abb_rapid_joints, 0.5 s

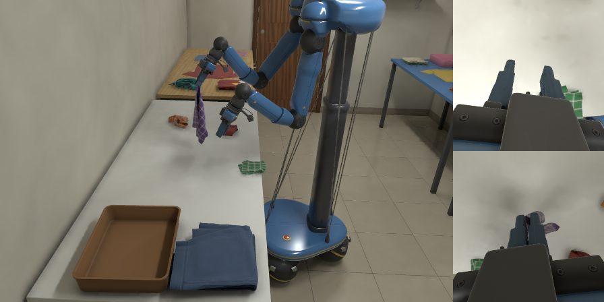R joints -29 35 104 -5 -107 7, 605 57 372, 50 18 -85, 34 -94 0, 7. L joints 21 1 126 9 -103 -37, 473 328 222, 42 0 -91, -30 -94 -14, 38. Torso joints 762. Base. Camera 393 1942 950, 3 -89 -45, -100 -4 2
T_ROB_R: MoveAbsJ [-29.3,34.7,103.7,-5.1,-106.9,6.6], vmax, fine, tool0;
T_ROB_R: g_MoveTo 7.0;
T_ROB_L: MoveAbsJ [20.7,0.8,125.9,8.9,-103.0,-36.5], vmax, fine, tool0;
T_ROB_L: g_MoveTo 37.7;
Set_torso [761.9];
Set_base [0.0,0.0,0.0];

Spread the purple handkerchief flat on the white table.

T_ROB_R: g_MoveTo 5.3;
Set_base [0.0,0.1,0.0];
